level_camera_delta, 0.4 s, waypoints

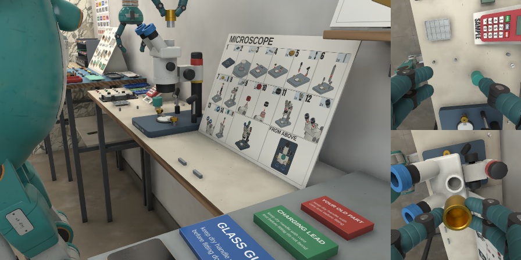R -73 -44 961, 2 100 0, 94 -1 35, 21, tips 0 -20 144, 12 18 146, -12 19 146. L -239 76 1233, -1 100 0, 94 1 33, 51, tips 0 35 146, 12 -34 146, -12 -33 146. Base. Camera 305, 0 31 95, 100 0 0

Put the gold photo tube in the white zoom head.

R495518509500476500485t500526488i500477490m500478491 L500500499500500499501t500500500i500500500m500500500 B500500500
